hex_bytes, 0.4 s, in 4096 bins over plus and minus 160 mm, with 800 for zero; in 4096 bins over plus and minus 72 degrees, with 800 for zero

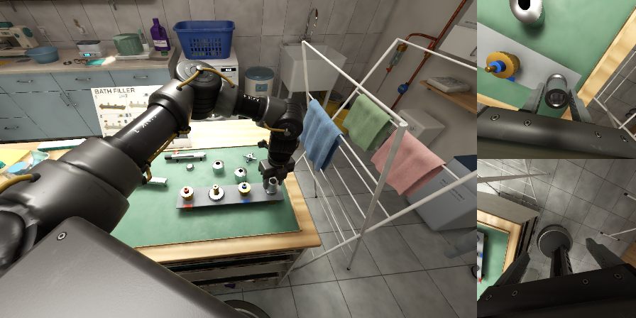R 394 324 57, 0 100 0, 64 0 -77, 110. L 126 556 410, 0 100 0, 95 1 33, 47. Base. Camera 650, 0 72 69, 100 0 0

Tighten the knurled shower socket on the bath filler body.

8008008008008008000008058037FF8027FD2CF930800800800
